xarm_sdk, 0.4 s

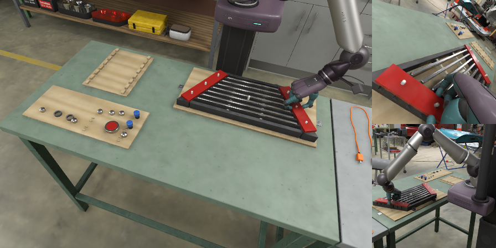R 469 307 900, 0 0 -100, 44 -90 0, 23, tips 17 20 106, 17 73 108, 6 45 62, -11 43 56, -22 42 51. Base. Camera 1173 93 1525, -61 -17 -77, -32 95 4
arm.set_servo_cartesian([469.4, 307.2, 900.5, -179.9, -0.1, 26.2])
arm.set_gripper_position(206)
arm.move_thumb(16.7, 20.5, 106.4)
arm.move_index(16.8, 72.8, 107.7)
arm.move_middle(6.1, 44.6, 62.3)
arm.move_ring(-10.5, 42.5, 55.7)
arm.move_little(-21.9, 41.6, 50.7)
base.move(0.0, 0.0, 0.0)

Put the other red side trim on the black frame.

arm.set_servo_cartesian([468.6, 306.8, 898.6, -179.9, -0.1, 26.2])
arm.set_gripper_position(179)
arm.move_thumb(16.7, 21.0, 105.9)
arm.move_index(16.8, 71.8, 107.2)
arm.move_middle(6.1, 44.5, 62.5)
arm.move_ring(-10.8, 42.8, 55.4)
arm.move_little(-21.4, 41.6, 50.7)
